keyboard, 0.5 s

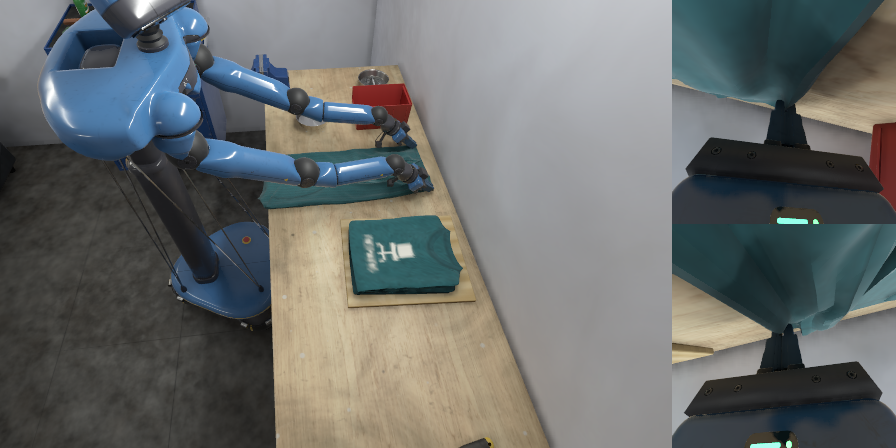R 389 1088 964, 72 68 16, -14 -8 99, 4. L 354 1091 1206, 74 67 5, -14 9 99, 2. Base. Camera 1991, 2 81 58, 100 -3 0

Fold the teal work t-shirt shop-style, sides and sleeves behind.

R> a25 r36 s13 l3 x4 L> a25 r37 s2 l2
